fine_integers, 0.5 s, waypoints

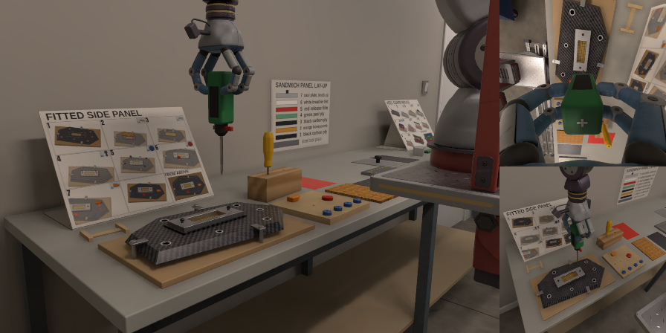R 619 272 304, 1 0 -100, 99 13 1, 36, tips 18 -26 131, 18 26 130, -18 26 130, -18 -26 130. Camera -37 820 311, 71 -68 -18, -69 -72 0
61851,27169,30355,20670,23561,76,3559,1847,-2578,13072,1842,2582,13000,-1842,2575,12982,-1842,-2570,12996

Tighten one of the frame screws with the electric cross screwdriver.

61017,37289,26192,20692,23600,151,2112,1849,-378,11673,1842,-818,10743,-1842,-826,10881,-1842,826,10769
